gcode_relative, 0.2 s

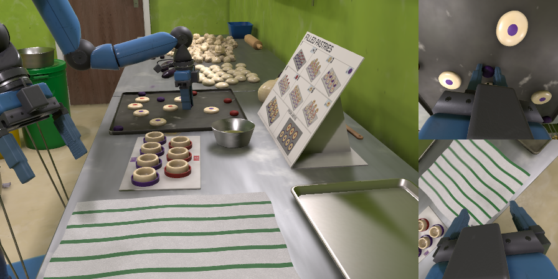R 395 -478 171, 50 -27 -82, -48 -88 0, 94. L 525 324 20, 7 0 -100, -12 -99 0, 28. Base. Camera 681 -1099 456, -5 93 -37, 100 5 -1

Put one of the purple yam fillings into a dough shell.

T2 G91 G1 X0.2 Y0.0 Z5.6 A0.0 B0.0 C0.0 S25.9
